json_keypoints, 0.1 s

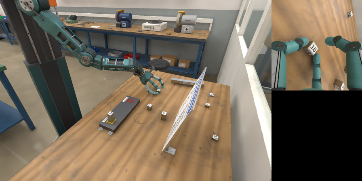R 537 446 25, 73 31 -61, 63 -67 40, 43, tips 0 -30 152, 26 15 153, -26 15 153. Base. Camera 999 -226 540, -60 59 -55, 71 71 -1
{"arm": {"points": [449.5, 408.3, 98.8, 516.7, 467.0, 12.7, 556.3, 424.8, 37.9], "thumb": [0.0, -29.6, 152.3], "index": [26.1, 15.1, 152.5], "middle": [-25.9, 14.9, 152.6]}, "base": [0.0, 0.0, 0.000]}

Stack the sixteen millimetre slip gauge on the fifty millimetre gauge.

{"arm": {"points": [450.4, 409.2, 97.2, 517.2, 468.0, 10.8, 557.1, 425.6, 36.1], "thumb": [0.0, -30.3, 152.7], "index": [26.2, 15.5, 152.6], "middle": [-25.7, 14.9, 152.7]}}
